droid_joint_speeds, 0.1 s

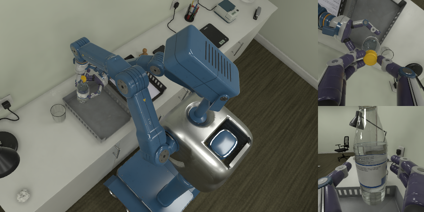R joints 95 -17 54 104 -80 -51, 621 168 209, 0 100 0, 100 0 0, 84, tips 0 -51 146, 12 50 147, -12 50 147. L joints 143 -6 77 7 -64 -64, 620 176 334, 1 -3 -100, -43 90 -3, 21, tips 0 20 145, 12 -19 146, -12 -19 146. Torso joints 784. Camera -5 667 1501, 19 -49 -85, -71 -67 23

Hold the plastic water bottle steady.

[-0.01, 0.00, -0.01, 0.00, 0.00, 0.01, 0.33, 0.000, 0.000, 0.000, 0.000, 0.000, 0.000, 0.000, 0.000, 0.000, -0.01, 0.00, -0.01, 0.00, 0.00, 0.00, 0.95, 0.000, 0.000, 0.000, 0.000, 0.000, 0.000, 0.000, 0.000, 0.000, 0.000]
